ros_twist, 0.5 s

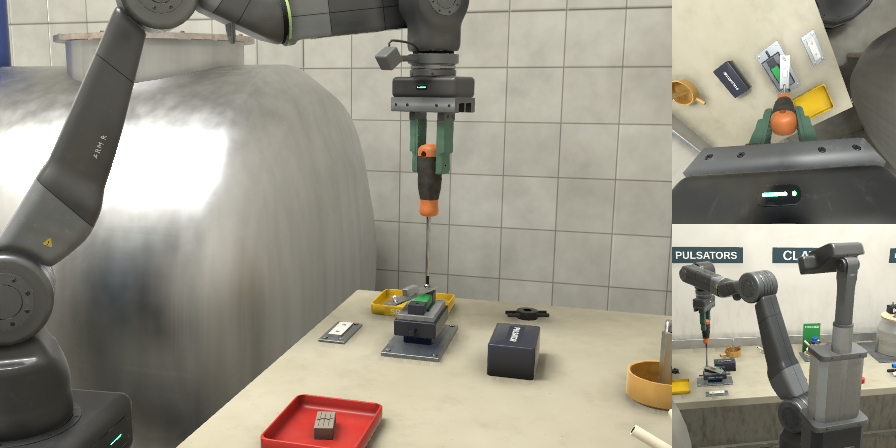R 592 212 250, 0 -1 -100, -83 56 0, 31. Camera 661 -903 367, -18 97 -18, 98 18 0

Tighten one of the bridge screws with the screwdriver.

twist: {linear: {x: 0.000, y: -0.005, z: 0.000}, angular: {x: 0.00, y: -0.01, z: -2.15}}
gripper: {position: 0.015}
